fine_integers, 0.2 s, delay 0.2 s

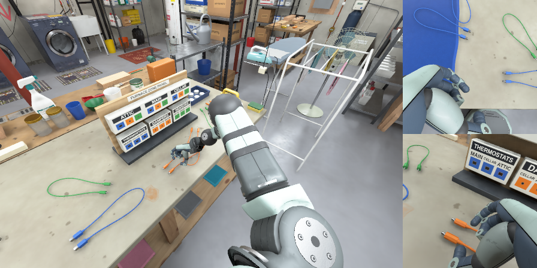R 535 -298 64, -8 54 -84, 99 15 0, 23, tips 14 15 91, 13 63 91, 5 37 62, -8 34 56. L 461 330 345, -21 -78 -59, -58 -39 72, 22, tips 13 -15 91, 14 -63 91, 5 -37 63, -8 -34 56. Base. Head -43 43. Camera 116 -57 685, 53 -50 -68, -68 -73 0
53469,-29772,6378,-17356,-20177,-5156,2253,1375,1499,9057,1347,6340,9125,508,3682,6239,-826,3390,5563,46069,33042,34546,20534,-7884,1238,2180,1324,-1548,9069,1359,-6300,9135,518,-3676,6286,-846,-3382,5583,0,0,0,-7501,7511

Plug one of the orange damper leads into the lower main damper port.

53453,-29778,5198,-17388,-20186,-5136,2255,1374,1490,9057,1353,6401,9141,507,3682,6176,-802,3394,5596,46068,33081,34533,20521,-7882,1241,2170,1315,-1516,9094,1287,-6304,9149,519,-3678,6297,-856,-3344,5538,-1,0,0,-7499,7511
